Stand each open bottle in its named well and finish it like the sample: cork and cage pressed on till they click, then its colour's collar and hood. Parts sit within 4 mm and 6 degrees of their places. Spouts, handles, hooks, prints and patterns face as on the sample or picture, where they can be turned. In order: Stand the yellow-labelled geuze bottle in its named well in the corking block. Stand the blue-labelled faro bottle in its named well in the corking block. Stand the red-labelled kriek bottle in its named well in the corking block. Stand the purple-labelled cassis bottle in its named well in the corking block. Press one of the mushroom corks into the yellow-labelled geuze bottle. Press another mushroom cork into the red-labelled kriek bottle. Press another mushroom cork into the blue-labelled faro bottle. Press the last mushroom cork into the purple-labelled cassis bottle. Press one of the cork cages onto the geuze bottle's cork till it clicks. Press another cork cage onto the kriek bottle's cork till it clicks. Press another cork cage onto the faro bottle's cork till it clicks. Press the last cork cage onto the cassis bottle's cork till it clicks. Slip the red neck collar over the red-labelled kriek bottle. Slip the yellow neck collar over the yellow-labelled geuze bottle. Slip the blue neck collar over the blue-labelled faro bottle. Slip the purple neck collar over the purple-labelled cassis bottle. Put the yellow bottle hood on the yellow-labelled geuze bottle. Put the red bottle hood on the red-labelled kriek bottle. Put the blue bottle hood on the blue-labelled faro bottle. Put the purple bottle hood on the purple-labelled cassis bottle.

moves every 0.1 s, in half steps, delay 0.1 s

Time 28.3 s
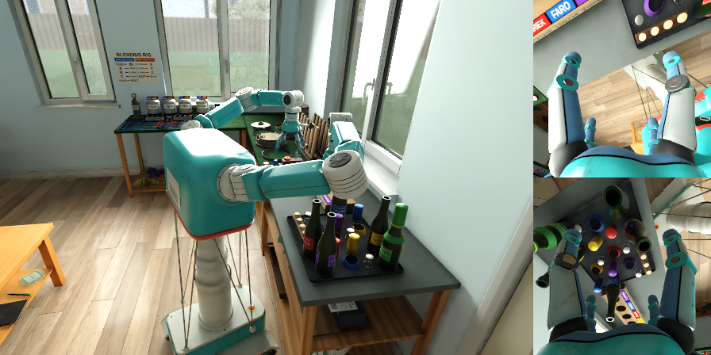C526 R561613483500600499450500587126t500427623i572500623m500572623r428500623e550572413 L530608563501600499550499413126t500573623i573500623m500427623r427500623e478566613

R498498499 L498498499
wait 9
R498496499
R498492499
R498488499e502498501 Le499496502
R498484499e504496500 L498498499e501492503
R498480499e504490500 Le501490503
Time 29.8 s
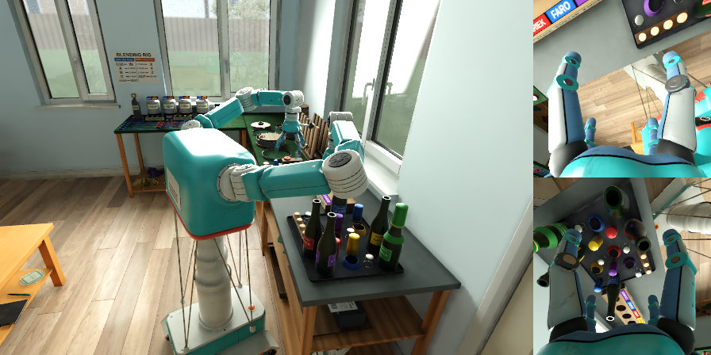C526 R561611483500600499450500587126t500427623i572500623m500572623r428500623e550571413 L530608564501600499550499413126t500573623i573500623m500427623r427500623e478565614

R498478499e502486501 L498500499e501490503
R498476499e502484501 Le501490503
R498472499e502480501 Le501486503
R498468499e502476501 Le501484503
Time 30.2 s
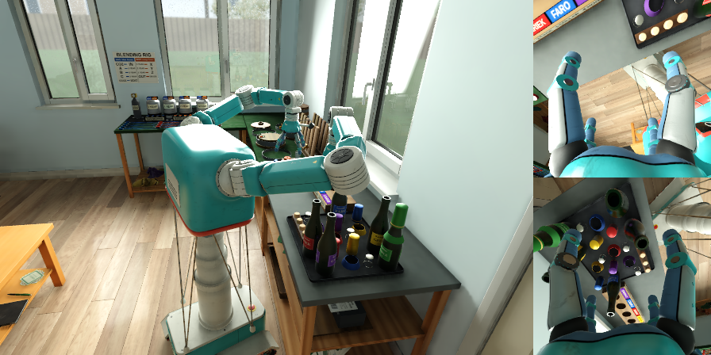C526 R561607483500600499450500587126t500427623i572500623m500572623r428500623e551567413 L530608564501600499550499413126t500573623i573500623m500427623r427500623e478562614

R498464499e502472501 Le501484505
R498462499e502470501 Le501482505
R498460499e502468501 Le501480503
R498458499e502466501 Le501480503
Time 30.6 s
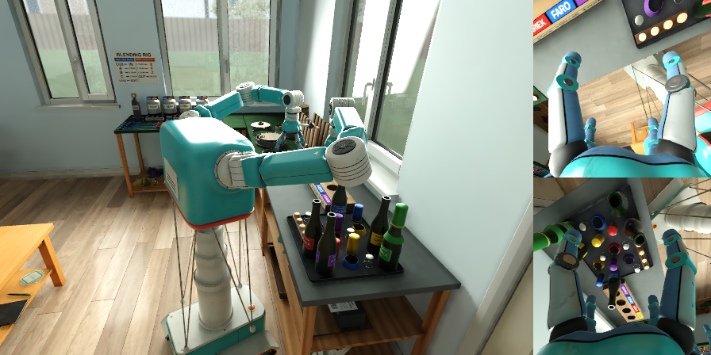C526 R561599483500600499450500587126t500427623i572500623m500572623r428500623e551561414 L530608564501600499550499413126t500573623i573500623m500427623r427500623e478558615

R497456501e502464501 Le502480504
R497454501e502462501 Le502478504
R498454499e500460500 Le502478504
R499454497e500460500 L497498498e502478504
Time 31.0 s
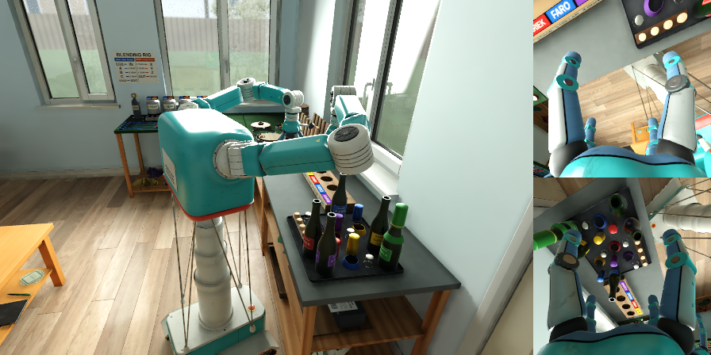C526 R561589483500600499450500587126t500427623i572500623m500572623r428500623e551552414 L530608564501600499550499413126t500573623i573500623m500427623r427500623e479553615

R498454499e500462500 Le503478502
R498454499e502462501 Le502480501
R498454499e502462501 Le503480502
R498454499e502462501 Le502478501
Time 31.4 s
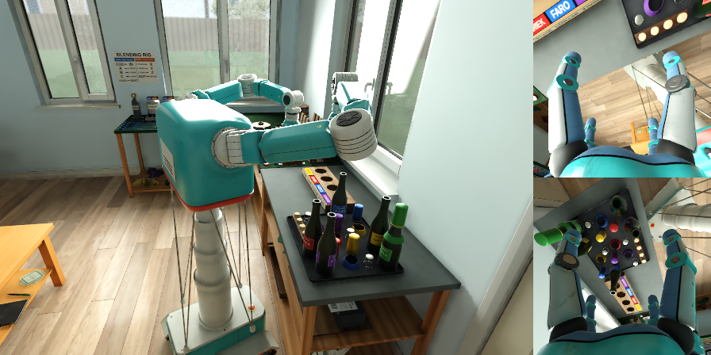C526 R561580483500600499450501587126t500427623i572500623m500572623r428500623e552543414 L530608563501600499550499413126t500573623i573500623m500427623r427500623e480549616

R498456499e502462501 Le502480501
R498458499e502462501 Le502482501
R498460499e502464501 Le503482499
R498462499e502468501 Le503484499
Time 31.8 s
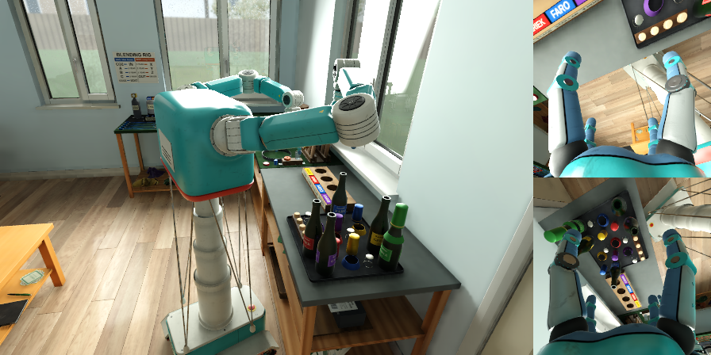C526 R561571483500600499450501587126t500427623i572500623m500572623r428500623e552535414 L530608563501600499550499413126t500573623i573500623m500427623r427500623e480544616

R498462499e502472501 L498496499e502484501
R498466499e502474501 Le502486501
R498470499e502476501 Le502488501
R498474499e502482501
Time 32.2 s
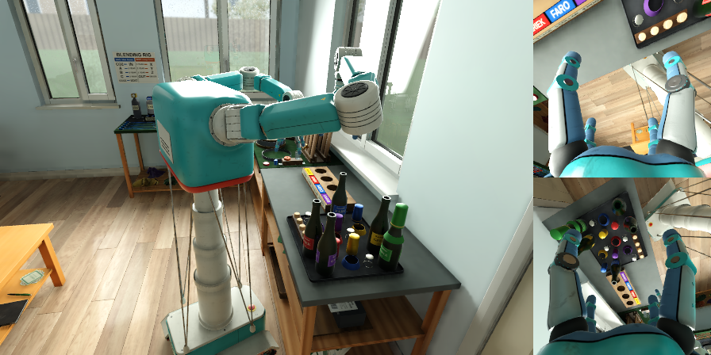C526 R561563483500600499450500587126t500427623i572500623m500572623r428500623e552529414 L530608563501600499550499414126t500573623i573500623m500427623r427500623e481541615

R498478499e502484501 Le501490498
R498480499e500486500
R498482499
R498488499e502496501 L497496501e500496500
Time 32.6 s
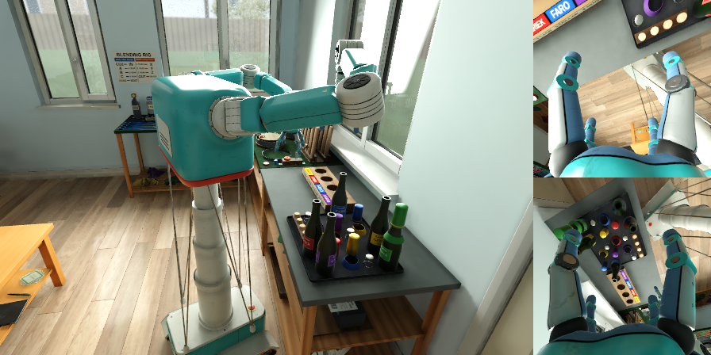C526 R561559483500600499450500587126t500427623i572500623m500572623r428500623e552526415 L530608563501600499550499414126t500573623i573500623m500427623r427500623e481540615

hold
L498496499
hold
hold
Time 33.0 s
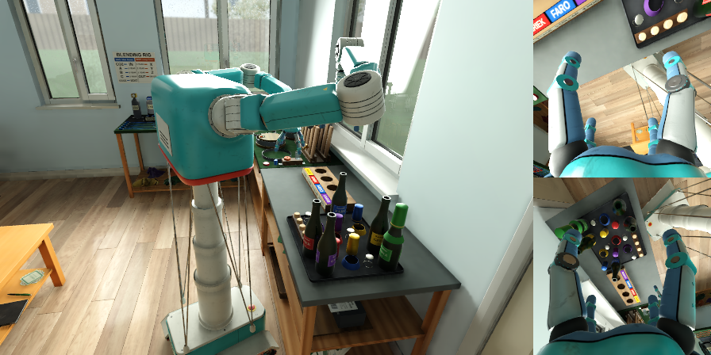C526 R561559483500600499450501587126t500427623i572500623m500572623r428500623e553526415 L530608564501600499550499414126t500573623i573500623m500427623r427500623e481539615

R497494501 B500500499
B497500493
R498496499 B492500480
B486500465
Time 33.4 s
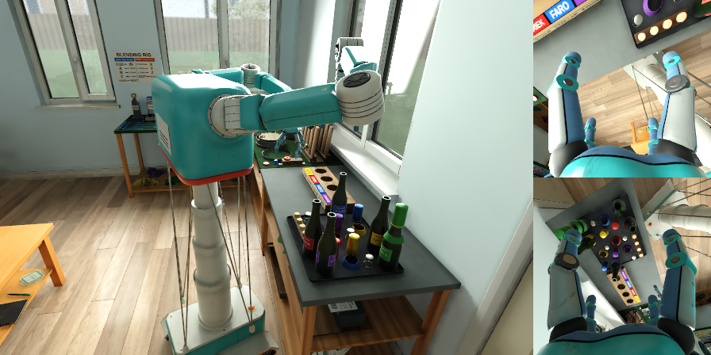C526 R560559480499600499453501588126t500427623i572500623m500572623r428500623e549526412 L530609561500600499548499412126t500573623i573500623m500427623r427500623e482539614

L494494494 B481499452
R494496494 L496496495 B476498441
B473497428
L500498500500502500500 B472497416
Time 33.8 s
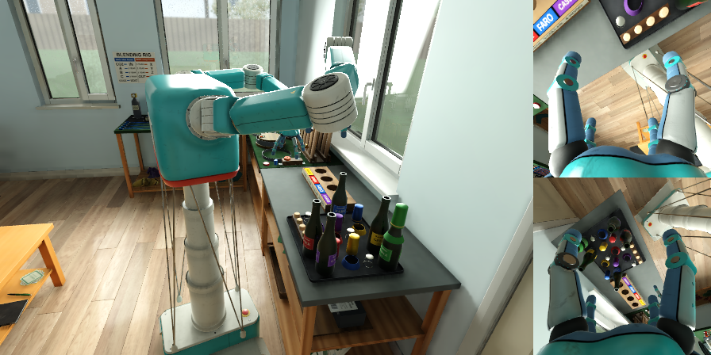C526 R545558462500600499464501593126t500427623i572500623m500572623r428500623e526526396 L526608546501600499537499407126t500573623i573500623m500427623r427500623e486539605

R499498497 L501498498 B471496407
B471495403
B472493406
B475491412
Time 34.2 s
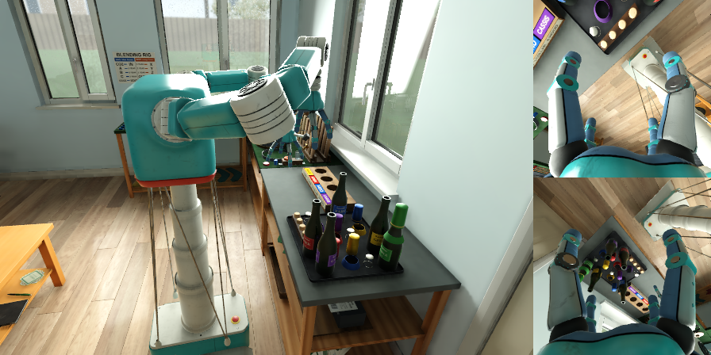C526 R522558439500600500483500599126t500427623i572500623m500572623r428500623e491526378 L521608525500600499517499401126t500573623i573500623m500427623r427500623e493539591

L502498501 B479489421
B483488432
R503498502 L502498501 B489486447
B495485464
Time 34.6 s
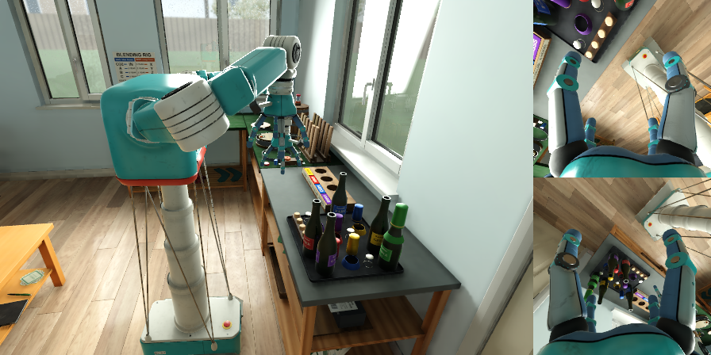C526 R506558426500600500497500600126t500427623i572500623m500572623r428500623e467526369 L516608511500600499503499400126t500573623i573500623m500427623r427500623e498539580

L502498501 B499484480
L503500502500498500500 B500483487
R498498503 L498496503 B502482484
B503482478
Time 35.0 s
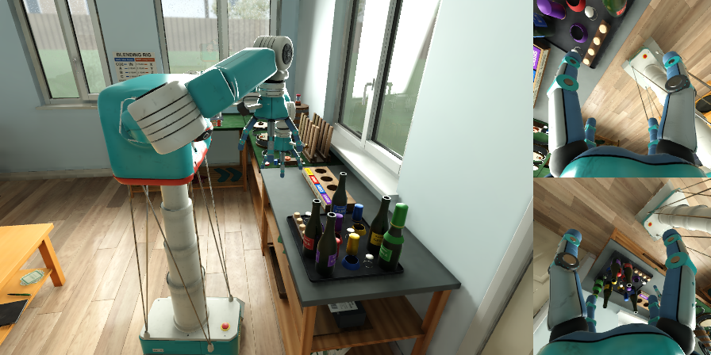C526 R502558421499600499503501600126t500427623i572500623m500572623r428500623e459526367 L517608506500600499498499400126t500573623i573500623m500427623r427500623e503539576

R497496498 B504481478
B505480471
B507479466
B508477464
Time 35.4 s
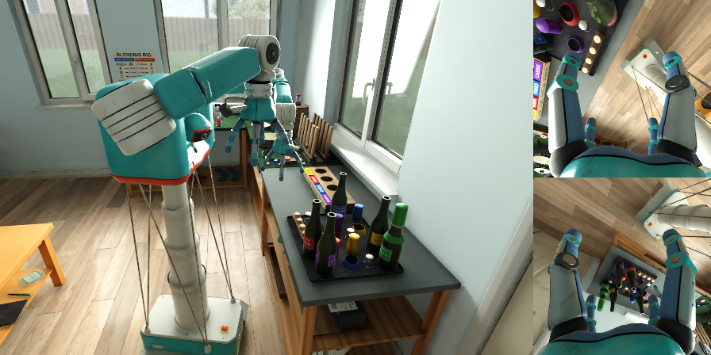C526 R494558413499600500513501599126t500427623i572500623m500572623r428500623e446526364 L518608496500600499487499401126t500573623i573500623m500427623r427500623e511539567

R499498497 B509476462
L500498500 B510475458
L498498499 B511473453
B512471456
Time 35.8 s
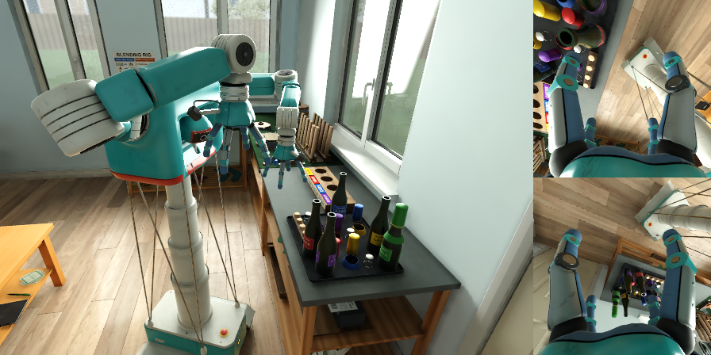C526 R480558402499600500531501595126t500427623i572500623m500572623r428500623e425526362 L519608479500600499470499405126t500573623i573500623m500427623r427500623e524539550

B513469455
B513468451
B513466448
L498498499 B513464447
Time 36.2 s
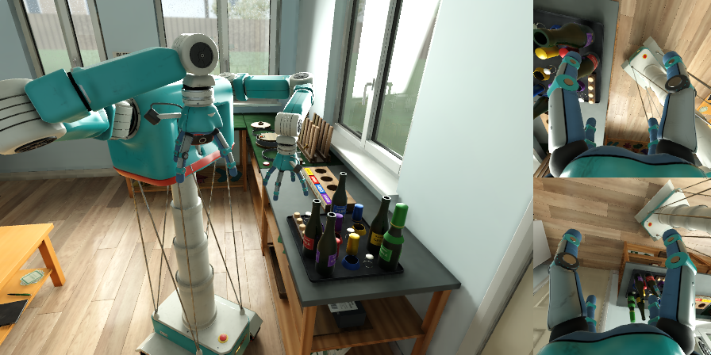C526 R464558391499600500550501587126t500427623i572500623m500572623r428500623e401526364 L517608459500600499451499413126t500573623i573500623m500427623r427500623e537539527

R498498499 B513461444
B513459442
B513457439
L498498499 B513455438
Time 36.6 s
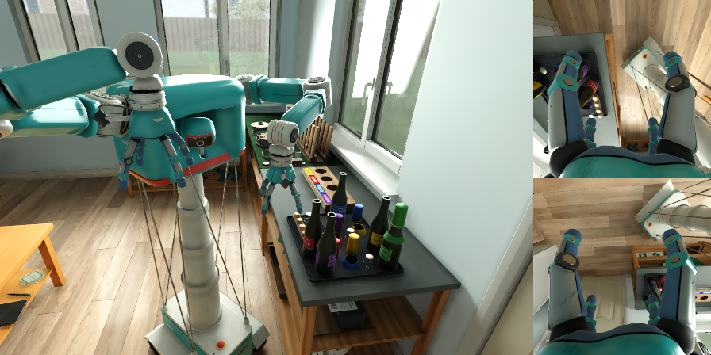C526 R442558383499600500569501573126t500427623i572500623m500572623r428500623e375526371 L510608436500600499432499427126t500573623i573500623m500427623r427500623e546539497

B512452437
B512450437
B513447438
L499498497 B512445438
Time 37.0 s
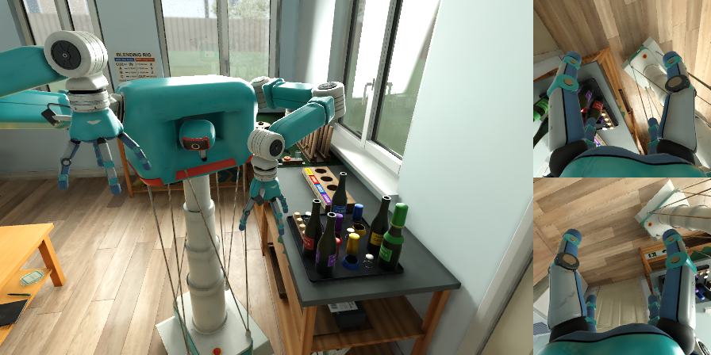C526 R419558380499600500585500553126t500427623i572500623m500572623r428500623e350526385 L498608414500600499416499446126t500573623i573500623m500427623r427500623e548539464

B511442439
R497498501 B511440441
B511437444
B509434446
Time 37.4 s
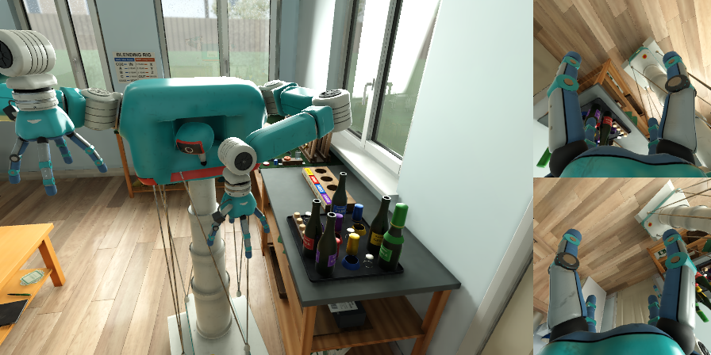C526 R396558381499600500595500531126t500427623i572500623m500572623r428500623e331526404 L482608396499600499405499468126t500573623i573500623m500427623r427500623e542539433

B509432447
B509429451
B508427455
R501498498 B506425458
